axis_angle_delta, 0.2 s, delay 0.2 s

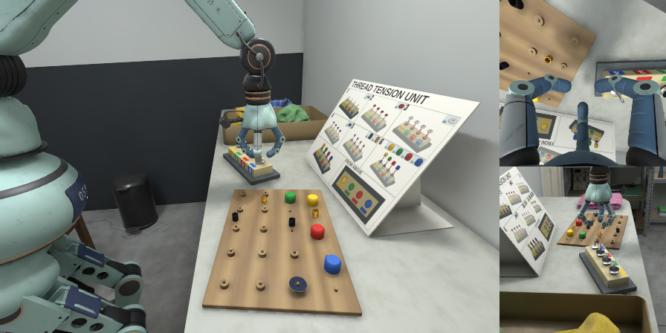R 509 -153 858, 1 1 -100, 53 85 1, 38, tips 0 -27 133, 24 13 132, -23 14 133. Camera 237 -686 1118, 37 83 -43, 90 -43 -5

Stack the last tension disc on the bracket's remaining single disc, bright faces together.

position: -3.6 -11.2 -1.1; rotation: -0.20 0.23 -0.95 1.8; thumb: 0.0 0.0 0.0; index: 0.0 0.0 0.0; middle: 0.0 0.0 0.0
